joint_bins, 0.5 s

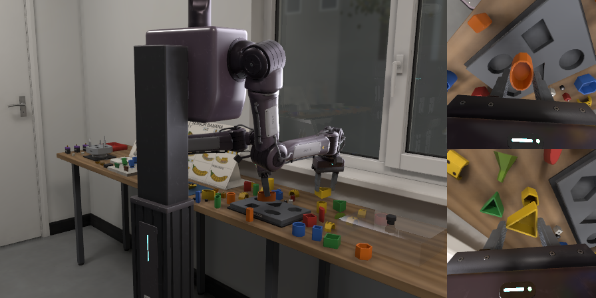R joints 13 -7 13 84 -27 -91 -39, 535 -203 93, 11 14 -98, -81 59 0, 54. L joints -3 1 -41 101 -12 -88 3, 358 -55 88, 11 -13 -98, 75 66 0, 40. Torso joints 826. Base. Camera -961 -956 556, 75 63 -19, 65 -76 1

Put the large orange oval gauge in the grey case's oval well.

130 126 137 127 115 124 111 102 129 113 130 112 96 130 86 0 128 128 128 128
